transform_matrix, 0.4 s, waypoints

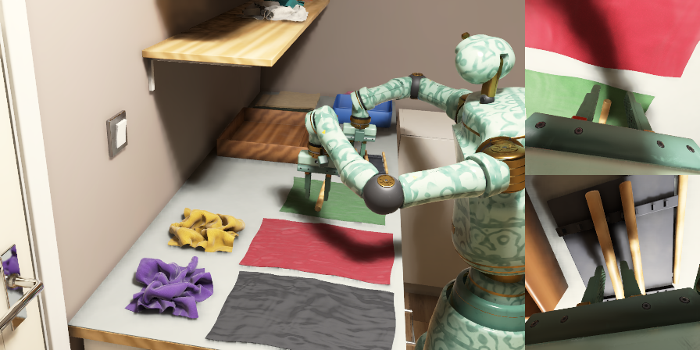R 467 -289 29, 1 -1 -100, -100 -7 -1, 25. L 563 154 80, 0 0 -100, 100 -5 0, 40. Base. Camera 466 1579 740, 16 -91 -39, -98 -19 3
right matrix: 0.065 -0.998 0.012 0.467 -0.998 -0.066 -0.006 -0.289 0.006 -0.011 -1.000 0.029; gripper: 0.025
left matrix: 0.045 0.999 -0.003 0.563 0.999 -0.045 0.001 0.154 0.001 -0.003 -1.000 0.080; gripper: 0.040
base: 0.000 0.000 0.000

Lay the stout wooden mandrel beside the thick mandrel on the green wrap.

right matrix: 0.065 -0.998 0.013 0.466 -0.998 -0.065 -0.006 -0.290 0.006 -0.013 -1.000 0.029; gripper: 0.017
